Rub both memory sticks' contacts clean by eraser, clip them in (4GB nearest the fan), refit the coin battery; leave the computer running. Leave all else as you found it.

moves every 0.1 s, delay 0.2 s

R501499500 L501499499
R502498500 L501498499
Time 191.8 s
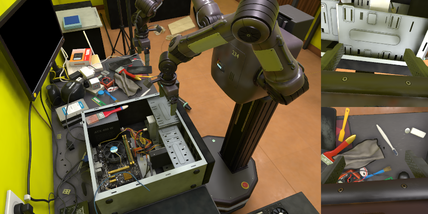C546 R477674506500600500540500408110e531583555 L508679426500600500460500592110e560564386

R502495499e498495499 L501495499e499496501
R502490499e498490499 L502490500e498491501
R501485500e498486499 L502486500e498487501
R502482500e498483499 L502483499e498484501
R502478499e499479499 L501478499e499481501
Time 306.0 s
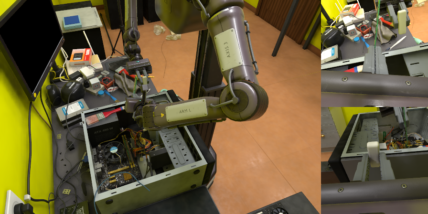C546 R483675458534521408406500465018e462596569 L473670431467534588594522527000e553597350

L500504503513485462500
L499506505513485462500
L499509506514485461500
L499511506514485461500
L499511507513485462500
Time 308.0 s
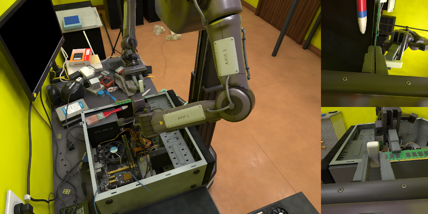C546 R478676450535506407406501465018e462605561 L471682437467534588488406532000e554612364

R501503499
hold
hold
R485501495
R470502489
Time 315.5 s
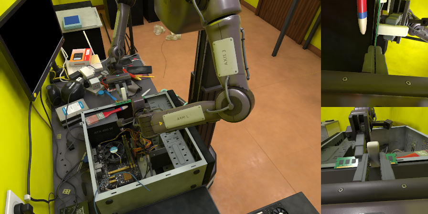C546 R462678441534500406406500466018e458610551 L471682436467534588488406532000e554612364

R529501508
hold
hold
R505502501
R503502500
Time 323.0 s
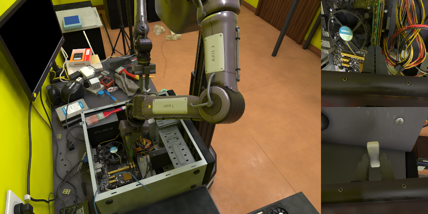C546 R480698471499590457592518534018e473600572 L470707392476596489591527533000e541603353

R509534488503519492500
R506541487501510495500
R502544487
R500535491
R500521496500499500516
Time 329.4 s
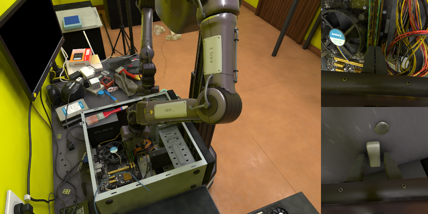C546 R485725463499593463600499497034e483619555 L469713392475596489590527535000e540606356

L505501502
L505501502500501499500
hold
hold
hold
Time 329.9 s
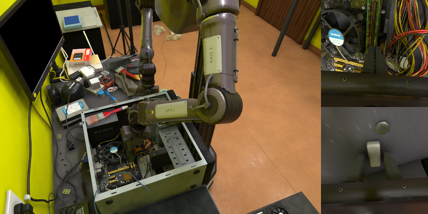C546 R484725463500593463600499497034e483619555 L470713392474596489590528534000e541606355

L503501501
L503501501500500499500
L502502501
L501502501
hold
L500502500502500495500
L499502500503500491500
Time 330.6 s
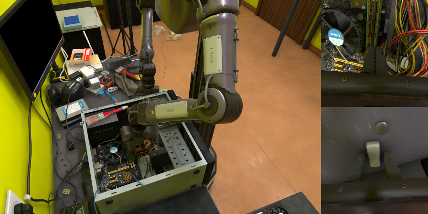C546 R485725463499593463600499497034e483619555 L470713392474596489590528534000e541606355

L499502500503500490500
L499502500503500491500
L499502500503500491500
L499501500503500491500
L500501500502500494500
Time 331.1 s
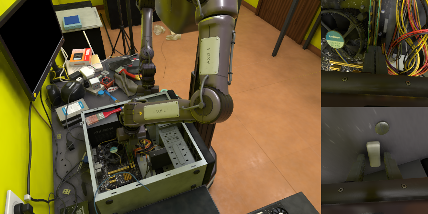C546 R484725463499593463600499497034e483619555 L469714392489599495593512535000e536609358

hold
hold
L501503501500500500500
L501506501500500499500
L501508501
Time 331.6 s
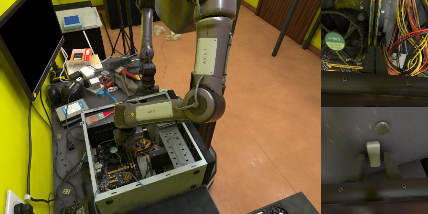C546 R485725463499593463600499497034e483619555 L468714392496600497593505535000e532611360

L501509501500500499500
L501511501501500499500
L501514501
L501514501500500498500
hold
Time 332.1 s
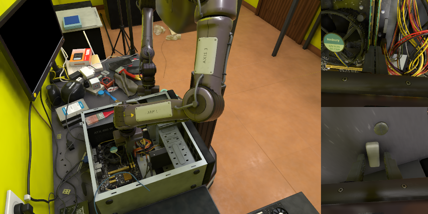C546 R485725463499593463600500497034e483619555 L468715391497600498593504535000e531611361

hold
hold
L501503501
L501498501
L501497501
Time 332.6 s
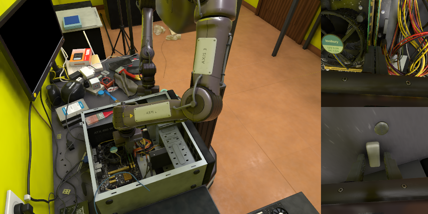C546 R485725463499593463600499497034e483619555 L468716392498600498593502535000e530612362

hold
L501497502500500501500
hold
hold
L501498501500500500510
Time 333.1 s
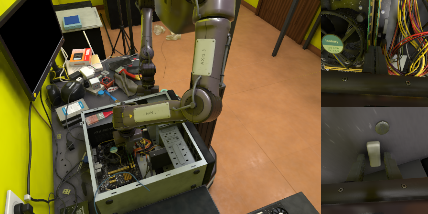C546 R484725463500593463600499497034e483619555 L468716392498600498593503535000e531612361

L502499501500500500508
hold
hold
hold
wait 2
L501499501
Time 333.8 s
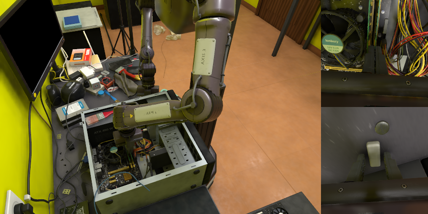C546 R484725463500593463600499497034e483619555 L468716392498600498593503535000e531612361

L501494502501500499500
L500489503
L499483504501500499500
L497481503501500499500
L499490501
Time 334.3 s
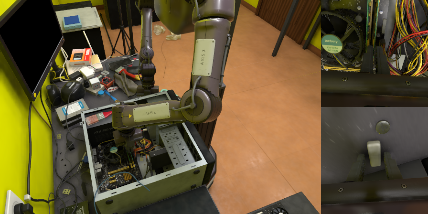C546 R484725462500593463600499497034e483619555 L469714392499600499594501535006e531612361

L500498501
hold
hold
hold
hold
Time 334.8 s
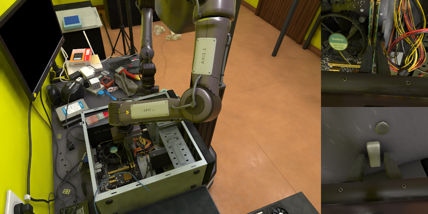C546 R484725463500593463600499497034e483619555 L468710393500600500594500535006e530611361

L497500504500500500494
L492502507
L493504506
L498506502
L501506500
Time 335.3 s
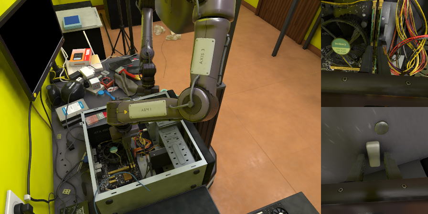C546 R485725463499593463600499497034e483619555 L466711394500600500594500535002e529612362

L502506500
hold
hold
hold
L502507500
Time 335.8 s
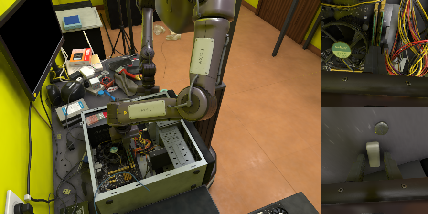C546 R485725463499593463600499497034e483619555 L465713394500600500594500535000e528613363

L502510500
L502512500
L502514500
L503514500
L505513501
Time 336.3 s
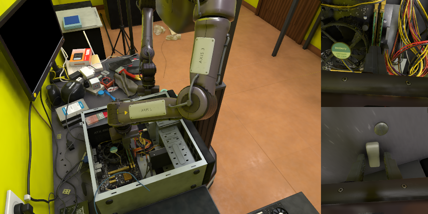C546 R485725463499593463600500497034e483619555 L465713395500600500594501535000e527613363

hold
hold
hold
L505514501
L506515501
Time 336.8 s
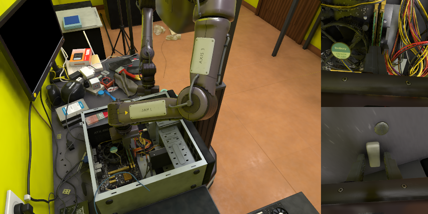C546 R485725463499593463600499497034e483619555 L465713395499600499594501535000e528613363

L506517501
L506517501
hold
hold
R500483504 L505507501
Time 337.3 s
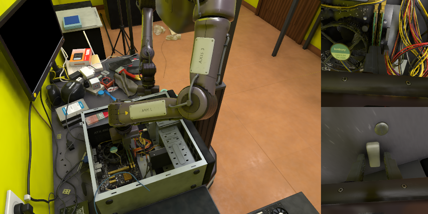C546 R485725463499593462600499497034e483619555 L465714395499600499594501535000e528613363

R501467510501501500500 L505499499
R502466514504504500500e495484521 L506493491501500497500e499494494
R505474516508507499497 L509489481502500495500
R507484516514511497500 L512489471503500493500
R508492517518514496500 L516493462503500492500
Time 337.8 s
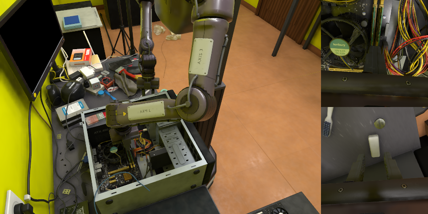C546 R485713468498594467600499493034e481614562 L466712392502600501594497535000e528612362

R508496516520515496500 L516499457502500494500
R508497516519514496497 L515505459
R505498510512509498500 L510512473
L505518488
R500501502 L502521499
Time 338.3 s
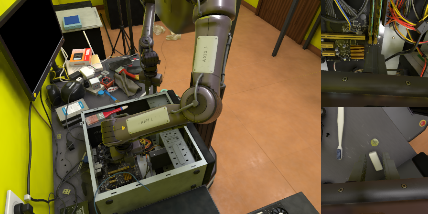C546 R488709476500600498595499468028e489617559 L474712371512599505593487535000e530607356

L500520502
L499512505
L499503507
L499497506
L499495506
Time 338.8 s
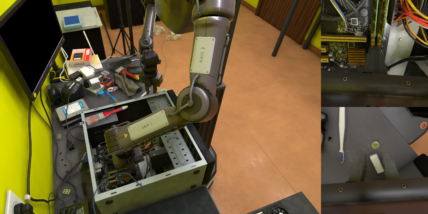C546 R488709477500600500595500467028e490618558 L474721371512599505593487535000e528609359

L499493507
L498492509
L497492510
L496493511501500501500
L496494511
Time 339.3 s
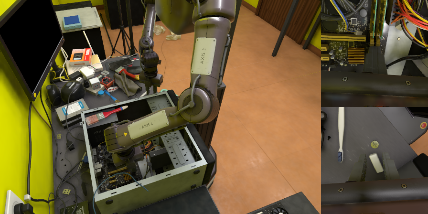C546 R488709476500600500595500468028e490618558 L475719371513599503593487536000e528609359

L497496509
L500495503
L501490499
L500484502
L498481508500500502500
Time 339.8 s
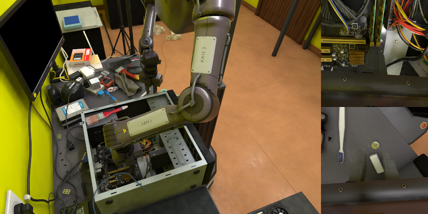C546 R488710477500600500595500467028e490618558 L474716373512599504593488535000e528609358

L494482521499500504500
L490486533498500506500
L487488539497500507500
L487489537497500506500
L492493523499500504500
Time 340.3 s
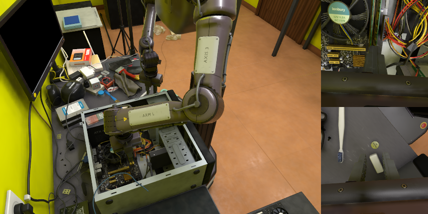C546 R488709477500600500595500468028e490618558 L470707383505600502593495535000e531608357

L498497508
L501499499500500500500
hold
hold
R501519500 L503495502505485500510
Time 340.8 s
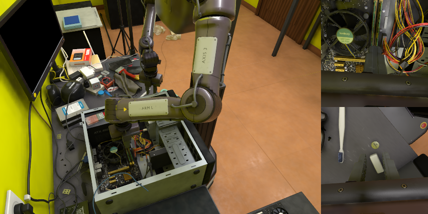C546 R488709477500600500595500468028e490618558 L467705391500600500593500536000e530609359

R502537499 L504490503510470499517
R501532499500500500500 L505489502512464499500
R501519499 L504489502513464500524
R501512500 L502491505513465499500
R501510501 L499494509514467498500
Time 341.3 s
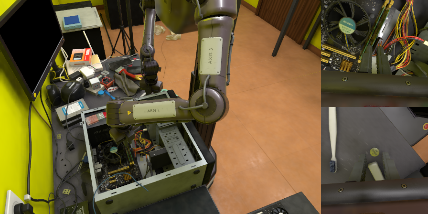C546 R488721476500600500595500467028e488620554 L468701392498599514570492571015e536609358

R500509502 L497498513516472496500
R500508501500500500486 L497500514519476494500
R501505500 L495502516520478493500
R501502500 L494504518521479493500
L493504519521479494500
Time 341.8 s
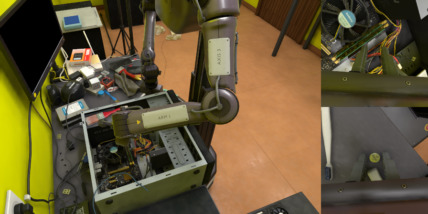C546 R489727476500600500595500467028e488622551 L467700397490591540522462590024e543611360

L493504519520479494500
L492504519520479493500
L492504517519480494500
R501501501500500500493 L496502510512488497500
R501501501500500500504 L499500504504496499500
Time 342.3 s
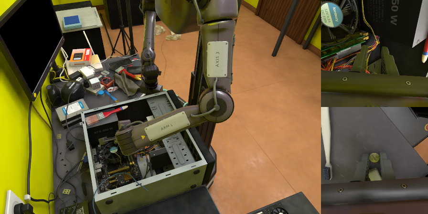C546 R489727476500600500595500467019e488622551 L462702407478571567482430569024e542617368

hold
hold
hold
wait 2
R501488501500505500500 L498508508
R501476500500509500500 L495516515
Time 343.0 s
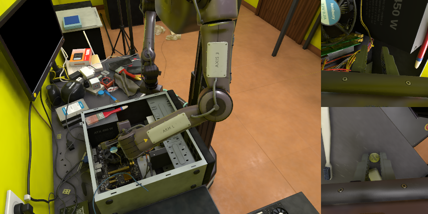C546 R489727476500600500595500467019e488622551 L461703409474567570476426562024e542619370

R500471500500510500500 L494518518
R498470500499510500500 L495516516
R492466497495512501500 L497512513
R485463495490514503500 L498508508
R479462493486515505500e497481525 L500506502
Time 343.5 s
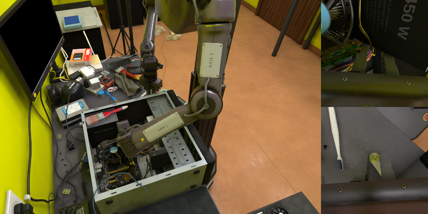C546 R488713476500600498588499452019e492619556 L458711416474567570476425562024e537622375

R476461492484516505500e494479525 L501504499
R473460491483516505500 L502501496
R474460491483516506500 L503499495
R474459491483516506500 L503499493
R473458491484516506500 L503499493
